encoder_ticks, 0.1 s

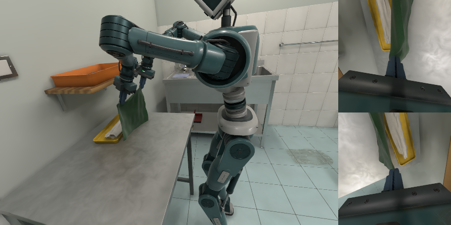R joints 119 28 -123 106 86 -59 -11, 516 -108 1076, 41 1 -91, 91 -1 41, 2. L joints 113 30 -118 105 80 -63 -29, 526 116 1062, 42 1 -91, -87 28 -40, 2. Torso joints 473. Base. Camera 55 773 1330, 29 -86 -42, -96 -27 -10
3405,2362,649,3254,3022,1378,1920,2,3332,2390,706,3237,2961,1332,1716,2,473,0,0,2048

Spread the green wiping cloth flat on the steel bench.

3414,2363,655,3242,3015,1375,1912,2,3343,2393,709,3245,2945,1335,1698,1,473,0,0,2048
